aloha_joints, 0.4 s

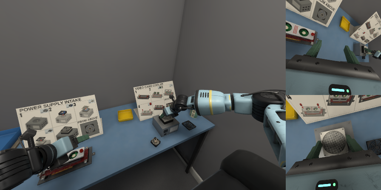R joints 115 65 -122 98 -111 44 44, 552 -420 130, 53 0 -85, 1 -100 0, 79. L joints 82 49 -74 133 40 -69 -88, 465 112 233, 68 -37 -63, -8 -90 44, 73. Torso joints 500. Base. Camera 119 -37 603, 80 -36 -48, -40 -91 0
[1.428, 0.857, -1.286, 2.318, 0.697, -1.202, -1.544, 0.67, 2.004, 1.137, -2.131, 1.718, -1.929, 0.764, 0.769, 0.72, 0.500, 0.000, 0.000, 0.000]

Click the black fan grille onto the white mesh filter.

[1.428, 0.857, -1.285, 2.319, 0.698, -1.202, -1.544, 0.67, 2.009, 1.141, -2.129, 1.720, -1.914, 0.773, 0.758, 0.91, 0.500, 0.000, 0.000, 0.000]
